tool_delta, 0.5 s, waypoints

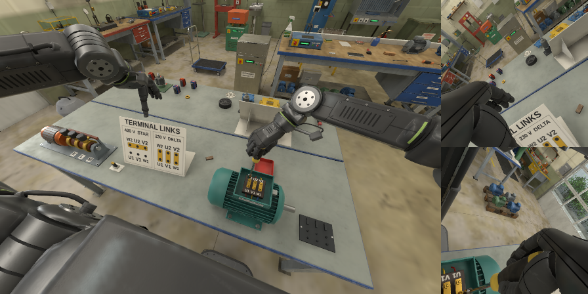R 129 389 294, -4 100 6, -94 -2 -35, 22, tips 13 21 104, 17 53 105, 4 59 104, -11 52 102, -23 53 92. L -220 278 411, 0 100 0, -12 0 -99, 81, tips 13 10 103, 18 -89 104, 3 -90 105, -11 -90 102, -24 -88 86. Base. Camera 805, 0 77 64, 100 0 0

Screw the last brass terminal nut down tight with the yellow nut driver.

R502499504500500500485t502524491i499484494m500491497r500500500l500500500 L502501499500500500500 B499500500
